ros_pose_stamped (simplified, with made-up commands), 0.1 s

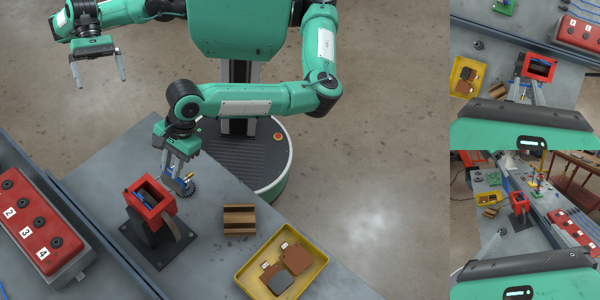R 441 -359 375, 77 35 -53, 53 -82 22, 110. L 697 -117 351, 31 -20 -93, -52 -86 1, 24. Base. Camera 1219 79 1228, -56 -7 -83, -11 99 0
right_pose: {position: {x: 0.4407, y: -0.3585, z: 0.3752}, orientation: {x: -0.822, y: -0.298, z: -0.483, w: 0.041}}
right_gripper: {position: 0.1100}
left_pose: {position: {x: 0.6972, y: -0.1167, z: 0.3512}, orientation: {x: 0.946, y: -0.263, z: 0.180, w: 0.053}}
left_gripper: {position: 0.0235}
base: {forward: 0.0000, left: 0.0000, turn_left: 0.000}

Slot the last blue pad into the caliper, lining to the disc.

right_pose: {position: {x: 0.4407, y: -0.3581, z: 0.3753}, orientation: {x: -0.822, y: -0.298, z: -0.483, w: 0.041}}
left_pose: {position: {x: 0.7020, y: -0.1567, z: 0.3487}, orientation: {x: 0.935, y: -0.300, z: 0.179, w: 0.062}}
left_gripper: {position: 0.0005}
base: {forward: -0.0001, left: 0.0001, turn_left: 0.000}
